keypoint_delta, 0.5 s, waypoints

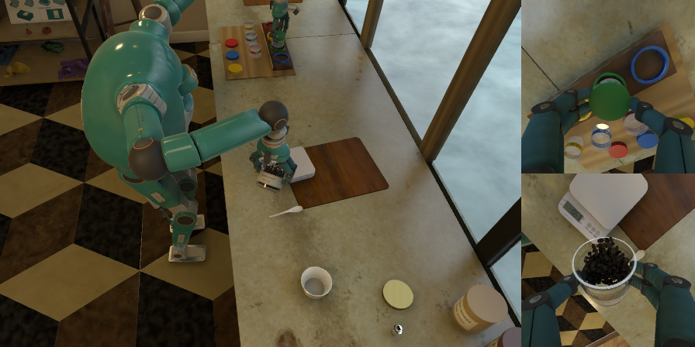R 47 852 686, 4 100 5, 91 -1 -41, 62, tips 0 -43 145, 12 37 146, -12 36 146. L 88 884 1467, 1 100 2, -45 2 -89, 48, tips 0 36 144, 12 -30 146, -12 -29 146. Base. Camera 983, 1 78 63, 100 -1 0

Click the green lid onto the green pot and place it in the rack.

R501500500511499494485501506t500539488i500468491m500469491 L500505501509501512495501487t500456481i500536486m500536486 B500501500
